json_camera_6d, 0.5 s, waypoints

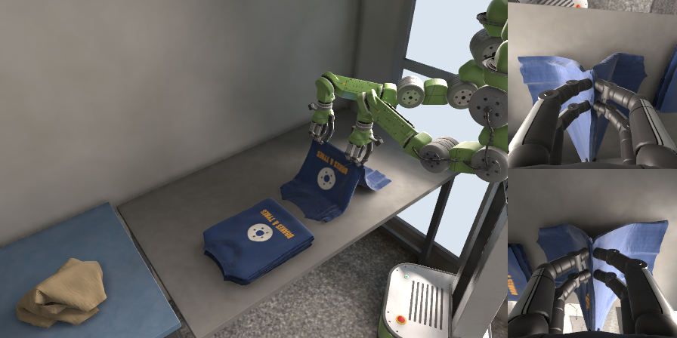R 285 -127 1641, -1 83 56, 82 -32 48, 2, tips 19 -10 145, 18 8 144, -18 8 144, -18 -10 145. L 404 -31 1502, -1 82 57, -82 32 -48, 1, tips 18 10 145, 18 -7 145, -18 -8 144, -18 9 144. Base. Camera 1106, -6 -79 -60
{"right": {"position": [0.285, -0.127, 1.641], "rotation": [-0.574, -0.468, 0.672, 0.819, -0.316, 0.479], "gripper": 0.002, "thumb": [0.019, -0.010, 0.145], "index": [0.018, 0.008, 0.144], "middle": [-0.018, 0.008, 0.144], "ring": [-0.018, -0.010, 0.145]}, "left": {"position": [0.404, -0.031, 1.502], "rotation": [0.575, 0.469, -0.670, -0.818, 0.317, -0.480], "gripper": 0.001, "thumb": [0.018, 0.010, 0.145], "index": [0.018, -0.007, 0.145], "middle": [-0.018, -0.008, 0.144], "ring": [-0.018, 0.009, 0.144]}, "base": [0.000, 0.000, 0.000]}

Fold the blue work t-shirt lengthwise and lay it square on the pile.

{"right": {"position": [0.243, -0.158, 1.583], "rotation": [-0.574, -0.466, 0.673, 0.813, -0.231, 0.534], "gripper": 0.000, "thumb": [0.019, 0.007, 0.136], "index": [0.018, -0.015, 0.131], "middle": [-0.018, -0.015, 0.131], "ring": [-0.018, 0.016, 0.131]}, "left": {"position": [0.362, -0.062, 1.445], "rotation": [0.581, 0.464, -0.669, -0.808, 0.230, -0.542], "gripper": 0.000, "thumb": [0.018, -0.008, 0.136], "index": [0.018, 0.016, 0.131], "middle": [-0.018, 0.015, 0.131], "ring": [-0.018, -0.015, 0.131]}, "base": [0.000, 0.000, 0.000]}
